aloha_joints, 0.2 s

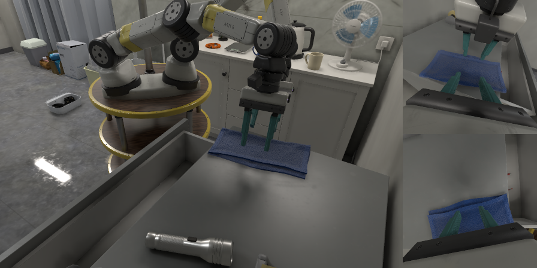R joints -53 71 -52 39 27 79 60, 698 239 233, 22 -15 -96, -57 -82 0, 51. L joints 78 33 56 118 -140 -21 73, 614 299 231, 65 -45 -62, -57 -82 0, 52. Camera 1225 -28 654, -81 18 -56, 22 98 0
[1.355, 0.582, 0.972, 2.056, -2.444, -0.363, 1.282, 0.48, -0.933, 1.239, -0.909, 0.682, 0.471, 1.384, 1.055, 0.46]

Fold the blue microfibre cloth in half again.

[1.315, 0.629, 0.959, 2.056, -2.428, -0.287, 1.267, 0.48, -0.921, 1.266, -0.891, 0.674, 0.475, 1.354, 1.037, 0.46]
